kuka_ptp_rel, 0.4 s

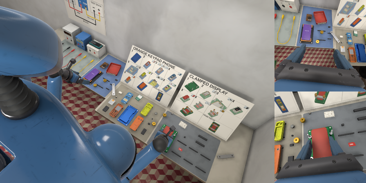R joints 19 -13 118 14 -64 159, 490 -307 857, 68 -1 -73, 0 -100 1, 58. L joints 29 -5 138 22 -98 154, 452 328 988, 64 -7 -77, -11 -99 0, 94. Torso joints 672. Base. Camera -21 -325 1879, 54 27 -80, 54 -84 8

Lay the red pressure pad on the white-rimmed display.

R: PTP_REL {A1 0.09, A2 -0.10, A3 -0.61, A4 0.16, A5 0.66, A6 -0.29}
R: GRIP(46.3)
L: PTP_REL {A1 -0.07, A2 0.02, A3 -0.01, A4 -0.05, A5 0.00, A6 0.04}
